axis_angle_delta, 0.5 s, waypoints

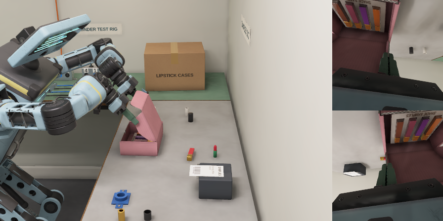R 570 -102 150, 67 3 -74, -10 99 -5, 2. L 581 102 154, 66 -3 -75, 12 99 7, 2. Base. Camera 794 -1712 818, -6 93 -36, 100 5 -2

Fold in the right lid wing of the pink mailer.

right position: -2.8 1.0 -3.7; rotation: 0.26 -0.88 -0.39 23.3; gripper: 0.0
left position: -2.7 -0.7 -3.6; rotation: -0.24 -0.88 0.42 23.7; gripper: 0.0
base: 0.0 0.0 0.0
